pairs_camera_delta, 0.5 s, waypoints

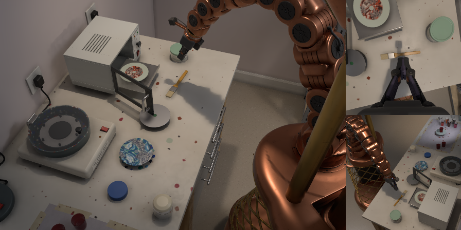R 35 -234 1454, -30 46 84, 54 -64 55, 0. Camera 1090, -1 -66 -75

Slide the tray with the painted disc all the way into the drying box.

position x=-73 y=+72 z=+36 rotation rx=+4.7 ry=-15.3 rz=-2.4 grip=+1
